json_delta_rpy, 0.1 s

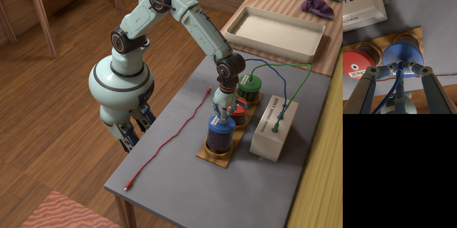R 517 -154 167, 0 1 -100, -68 -73 -1, 9, tips 0 -12 146, 12 7 147, -10 6 146. Base. Camera 775 -1044 1106, -34 61 -71, 88 48 0

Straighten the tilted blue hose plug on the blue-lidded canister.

{"arm": {"position": {"x": 0.1, "y": -2.8, "z": 0.0}, "rotation": {"roll": 1.2, "pitch": 0.5, "yaw": 0.0}, "grip": 0.19}}
